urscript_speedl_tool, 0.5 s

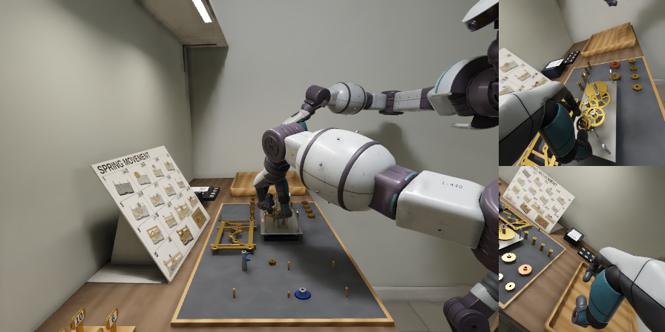R 186 143 1318, 0 100 1, -100 0 -7, 19, tips 24 31 133, 25 86 135, 9 54 93. L 66 283 830, 14 99 5, 55 -3 -84, 19, tips 24 -30 133, 25 -85 135, 9 -54 83. Base. Camera 357, 0 16 99, 100 3 0

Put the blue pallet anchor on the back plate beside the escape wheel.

speedl(in_tool([0.000, 0.000, 0.000, 0.00, 0.00, 0.00]), a=5) # right
rq_move(214) # right
set_thumb([0.000, 0.000, 0.000]) # right
set_index([0.000, 0.000, 0.000]) # right
set_middle([0.000, 0.000, 0.000]) # right
speedl(in_tool([-0.083, 0.058, -0.074, 0.01, -0.07, 0.40]), a=5) # left
rq_move(213) # left
set_thumb([0.000, 0.000, 0.000]) # left
set_index([0.000, 0.000, 0.000]) # left
set_middle([0.000, 0.000, 0.018]) # left
set_base([0.000, 0.000, 0.000])
